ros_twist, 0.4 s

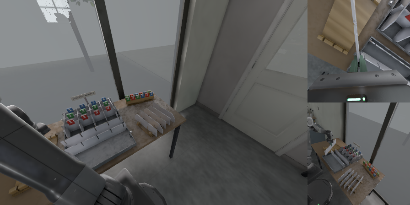R 527 105 169, 0 1 -100, 40 -92 -1, 4. Base. Head -49 38. Camera -111 -64 702, 52 -59 -62, -75 -66 0

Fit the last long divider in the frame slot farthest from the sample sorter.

twist: {linear: {x: -0.140, y: -0.184, z: 0.009}, angular: {x: -0.01, y: 0.00, z: 0.81}}
gripper: {position: 0.000}
cmd_vel: {linear: {x: 0.000, y: 0.000}, angular: {z: 0.000}}
head: {pan: 0.00, tilt: 0.00}
